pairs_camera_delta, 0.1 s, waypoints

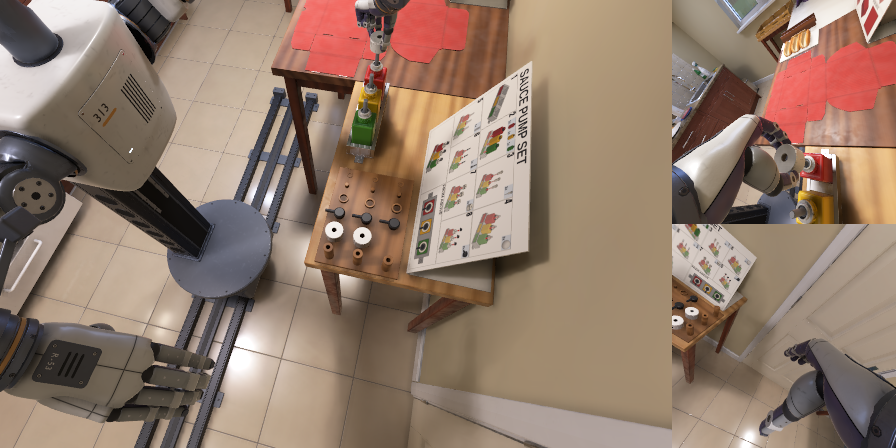R -215 162 409, 3 40 92, 97 20 -12, 96, tips 15 -12 123, 21 106 124, 4 106 125, -13 107 122, -28 104 102. L 103 -444 805, 4 40 91, 33 86 -39, 36, tips 15 -20 124, 24 -71 125, 6 -72 125, -10 -42 56, -22 -42 51. Base. Camera 1626, -3 -40 -92

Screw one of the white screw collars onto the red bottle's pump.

R: position x=-1 y=+1 z=+0 thumb thumb_x=+0 thumb_y=+0 thumb_z=+0 | L: position x=+0 y=+0 z=+11 rotation rx=+0.3 ry=-1.2 rz=-2.2 grip=-14 thumb thumb_x=+2 thumb_y=-17 thumb_z=-4 index index_x=-1 index_y=+9 index_z=-2 middle middle_x=+0 middle_y=+8 middle_z=-2 ring ring_x=+0 ring_y=+0 ring_z=+0 little little_x=+0 little_y=+0 little_z=+0 | base forward=+0 left=+0 turn_left=-0.1
